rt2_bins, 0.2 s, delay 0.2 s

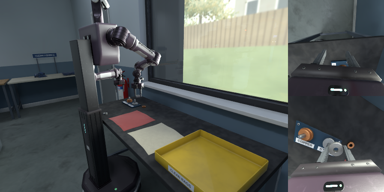R 385 6 104, 0 0 -100, 33 -94 0, 47. L 384 302 103, 0 -1 -100, 94 -34 0, 64. Base. Camera -572 -1106 526, 65 70 -28, 72 -69 -5

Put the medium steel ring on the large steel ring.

0 128 128 128 128 128 128 175 128 128 128 128 128 128 106 128 128 128
